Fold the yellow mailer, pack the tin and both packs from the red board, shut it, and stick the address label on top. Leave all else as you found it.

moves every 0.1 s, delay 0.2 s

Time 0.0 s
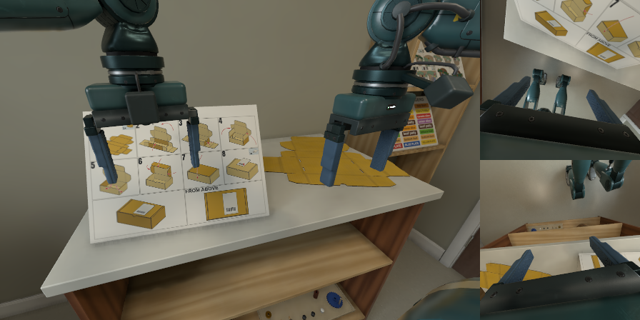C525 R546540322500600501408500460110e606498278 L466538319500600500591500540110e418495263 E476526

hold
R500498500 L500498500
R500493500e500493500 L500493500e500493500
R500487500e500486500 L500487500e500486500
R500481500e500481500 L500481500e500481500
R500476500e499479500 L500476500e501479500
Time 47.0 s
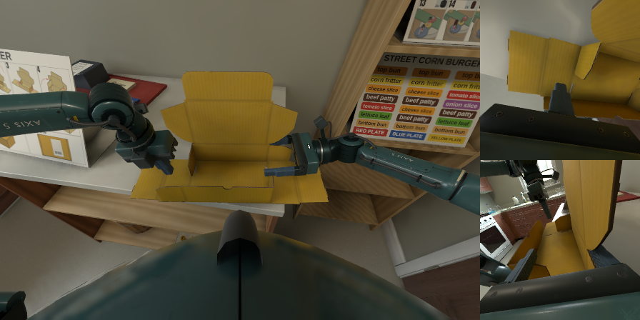C550 R515599339401516502502501600094e611569280 L452602325514599509599486496000e379534284 E500550

L504520469494500502500e500504500
L511531488498500503500
L509529509499500503500
L505522524
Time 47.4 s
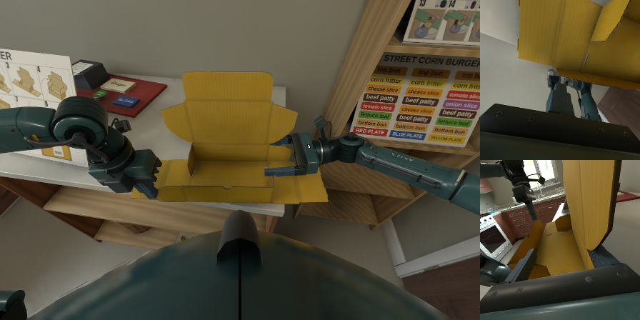C550 R515599339401516502502501600094e611569280 L449603308513599500599487498000e374534277 E500550

L508512532500500501500
L514503534
L522500529501500504500
L529500521501500508500
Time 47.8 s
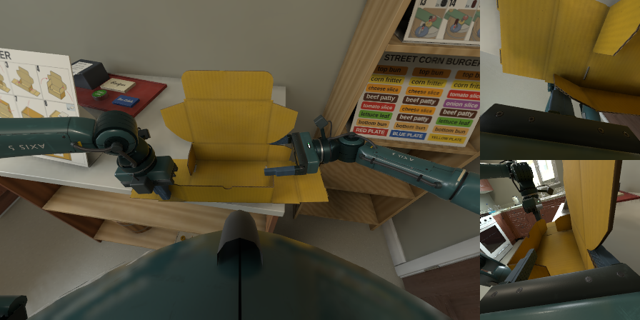C550 R515599339401516502502501600094e612568280 L452612316510599499599490498000e381537286 E500550

L535500509500500507500e538495533
L538500497500500504500
L534500483
L525500475
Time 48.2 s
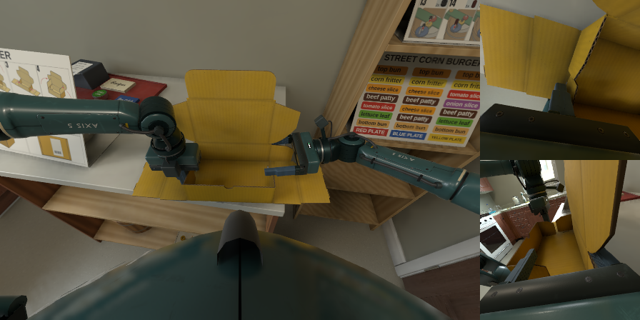C550 R515599339401516502502501600094e612568280 L464612325502600500600498497000e395536300 E500550

L513500482
L505500493500500500500
hold
hold
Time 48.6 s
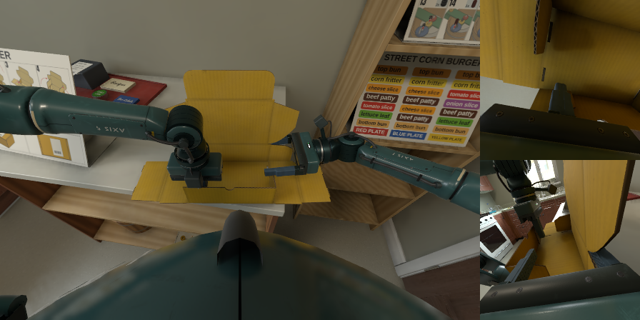C550 R515599339401516501501501600094e611568280 L475612317500600500600500498000e403537305 E500550

hold
L498501502
L488501515
L477500528
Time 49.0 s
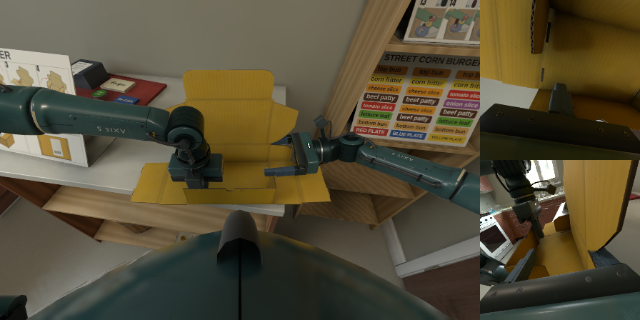C550 R515599339401516501501501600094e611568280 L475612317500600500600500497000e404537305 E500550

L468496527500500498500
L462492517500500496500
L460487505501498491500
L460484495502495487500
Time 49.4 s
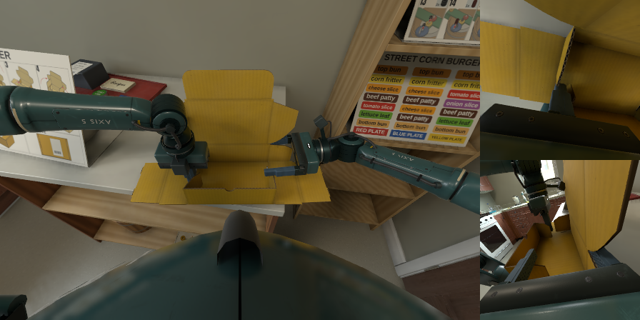C550 R515599338401516501501501600094e611568280 L464611327502600500600498497000e397536302 E500550

L460489485502490486500
L459495479503486486500
L458498476503484485500
L458501477501484485500
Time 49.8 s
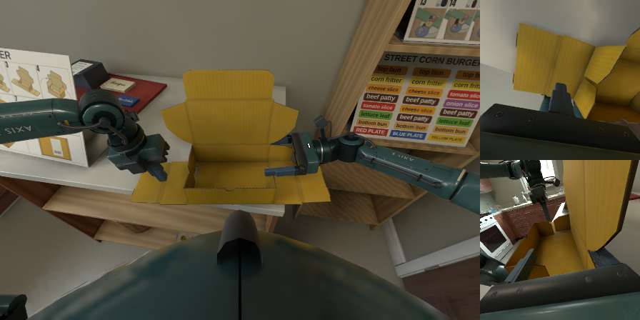C550 R515599338401516501501501600094e611568280 L447606323521598504597479508000e378536282 E500550

L462506486497484485500
L466511495494484484500
L467514500492485484500
L470514502492486485500
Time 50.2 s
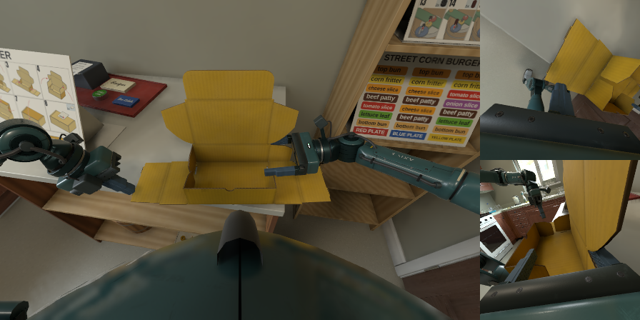C550 R515599339401516501501501600094e611568280 L429607315541591511585458531000e365538252 E500550

L482508502495491490500
L494503501
hold
hold
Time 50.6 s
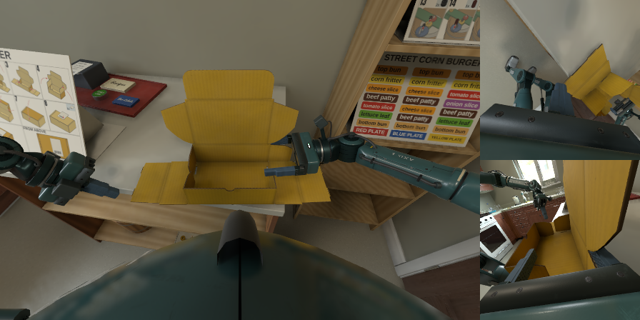C550 R515599339401516501501501600094e612568280 L419611316555583511570447549000e364538244 E500550

hold
hold
L505519500499499500500
L511537499499498500500
L518533499
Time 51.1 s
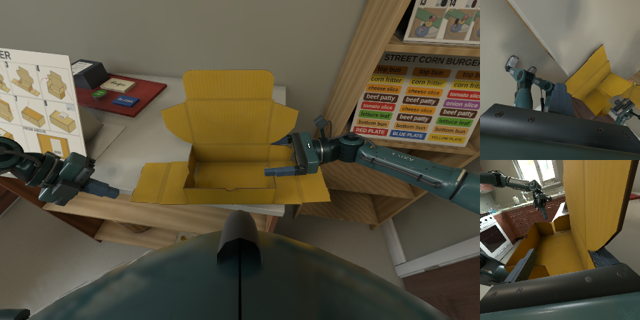C550 R515599339401516501501501600094e611568280 L419612316555583511570447549000e364538244 E500550

L522515500501500501500e502502516
L517494500504506503500
L508478500508512506500
L505477499509515507500
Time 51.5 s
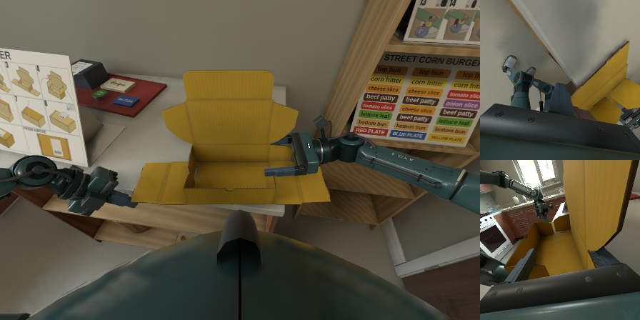C550 R515599339401516501501501600094e611569280 L427623315554583511570448548000e365541252 E500550

L506482500509516507500
L506485501508517507500
L506486502505518506500
R500505500501500499500 L507487503503519506500
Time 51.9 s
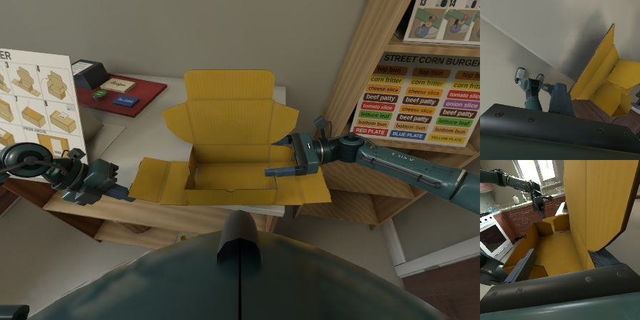C550 R515599339401516501501501600094e611568280 L429615315549587511582450528000e365539250 E500550

L509487504502518505500
L517481507499511503500
L525475510497504501512
L530475508498501497500
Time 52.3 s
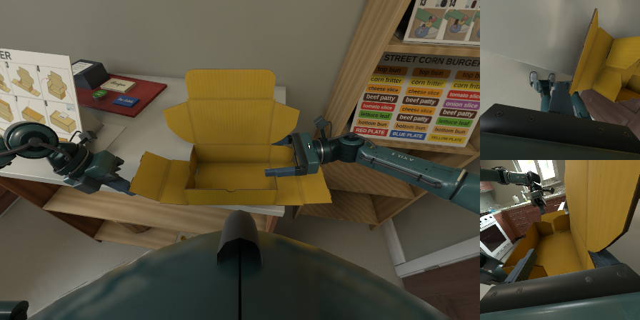C550 R515599339401517501501501600094e612568280 L432608316543590503590457500000e366538255 E500550

L530478504499500495524
L524486501499500494500e503496510
L516494501500500493519e501497505
L510499501500500493500
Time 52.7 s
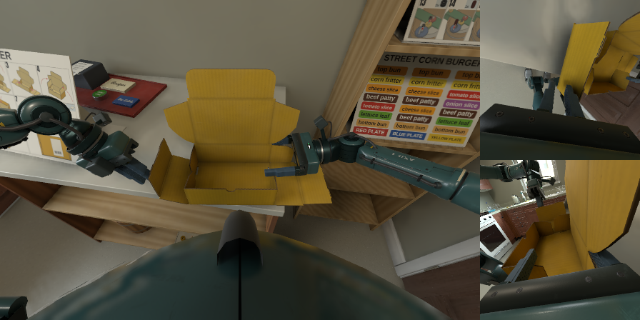C550 R515599339401517501502501600094e612568280 L443599319546589500589454500019e368537264 E500550

L508501501500500493518
L508502501500500494500
L509503501500500494519
L511505501500499493500
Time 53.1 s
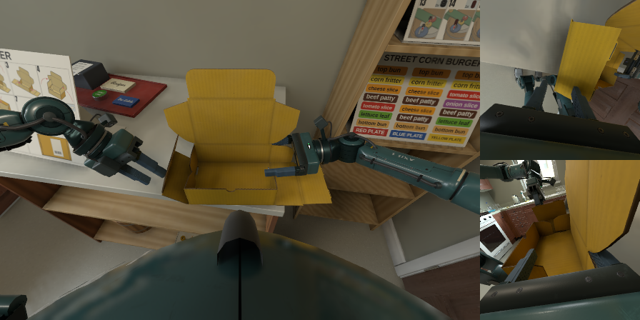C550 R515599339401517501502501600094e611568280 L449598319555583499583445499051e368537265 E500550

L514506501500499494504
L523505501500500496500
L532503501500500497485
L535500500500500499500
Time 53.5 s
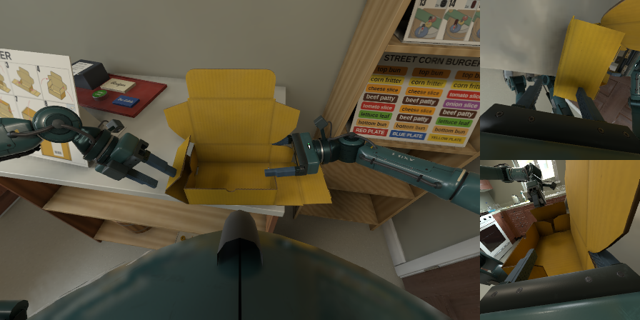C550 R515599339401517501502501600094e612568280 L454600319563578500578437500064e369538266 E500550

L532499500500500503491
L521503500500500509500
L510509500500500515497e516488527
L502512500500500518500
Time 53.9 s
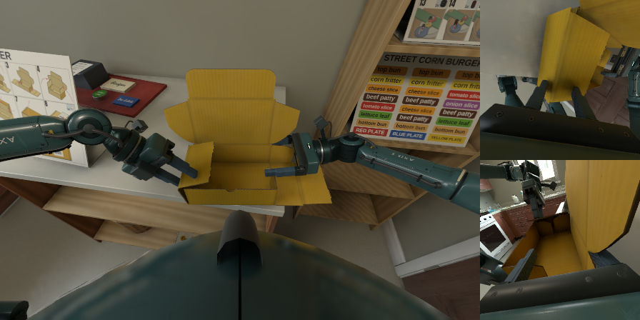C550 R515599339401517501501501600094e611568280 L468600319561579500579439499047e374539276 E500550

L500514500500500519497
L499515500499500519500
L498516500499500519497
L496516500500500520500
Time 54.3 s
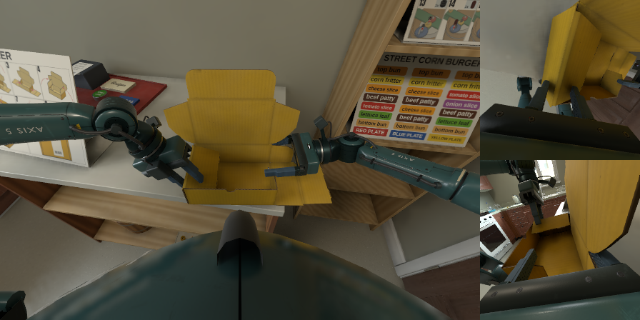C550 R515599339401517501501501600094e611568280 L469603319539592500592461499042e381534287 E500550

L496517500501500519500
L496517502503499518500
L497516503506499516500
L499511503505500510500e519496513
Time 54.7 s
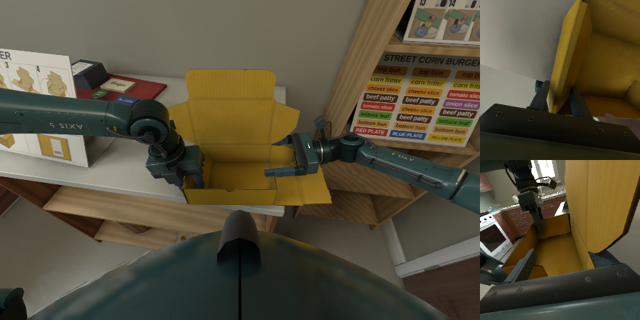C550 R515599339401517501501501600094e611568280 L468610319512599502599488499039e391531297 E500550

hold
hold
hold
L499500509509500500500
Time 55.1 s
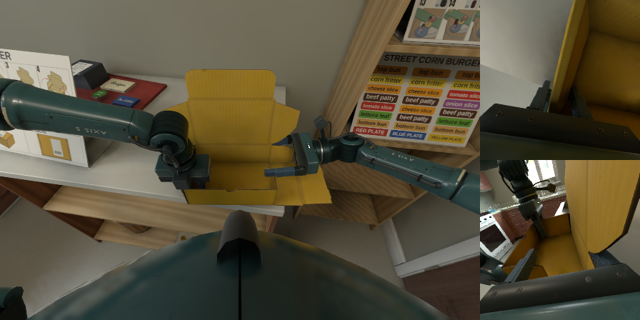C550 R515599339401517501501501600094e611568280 L468613320500600507600500499039e399530303 E500550

L499501518518500500497
L500501521521500500500
L500500521521501500496
R500504500 L500499521522501500500
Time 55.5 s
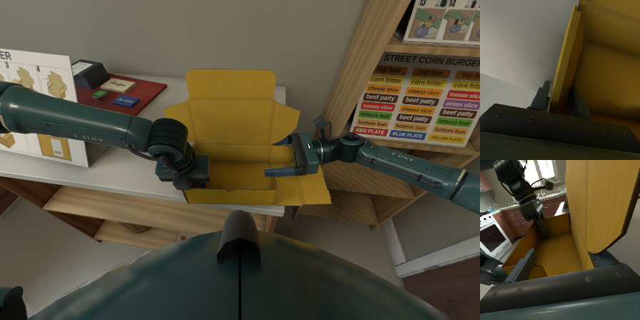C550 R515599339401517501502501600094e611568280 L468613325500597524600500499036e399530302 E500550

L500499519521500500490
L498499512513500500500
L498499505504500500490
L495499503501499501490
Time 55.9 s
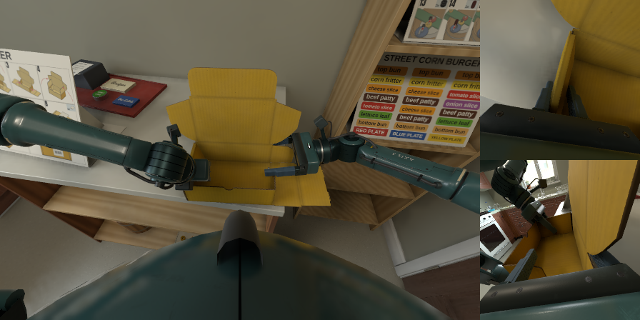C550 R515599339401517502502500600094e612568280 L468613332502586551600500498027e399533303 E500550

L494499502501499501490
L496499502500499502490
L498500501500499502492
hold
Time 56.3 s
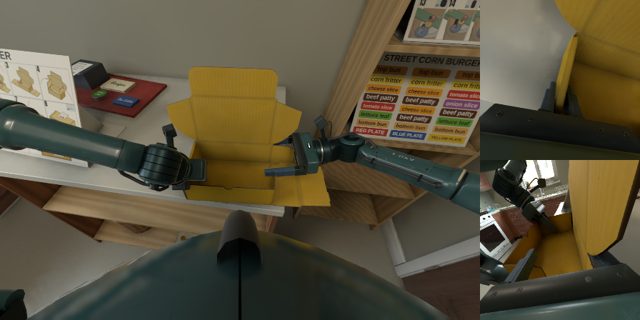C550 R515599339401517502502500600094e611568280 L466612333503585553600498497017e397533301 E500550

L500501501
hold
L500501501
L500507501
L500513501
L500518501
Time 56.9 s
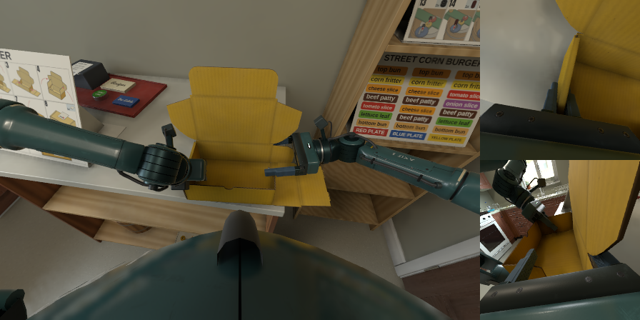C550 R515599339401517502502500600094e612568280 L466612333502584554600499497011e397533301 E500550

L500522500
L500521500
L499520500499498502494
L500519501500498502494
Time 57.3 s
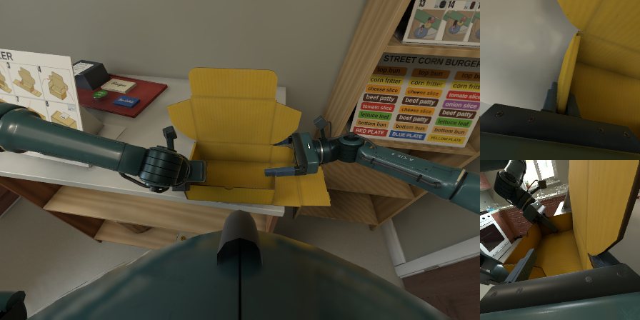C549 R515599339402517502502500600094e611568281 L466614334503584554600498497012e396535302 E500550

L500519501500498502494
hold
L500517501
L500512501
L500507501
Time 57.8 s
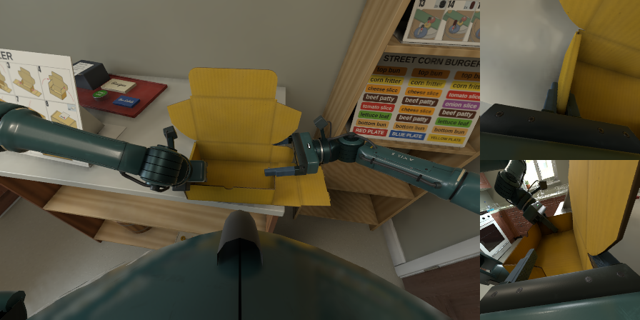C549 R515599339402517502502500600094e611568281 L466614334503585553600499497011e397534302 E500550

L500506501
hold
hold
R516496499500503499497
R532489499500506498484
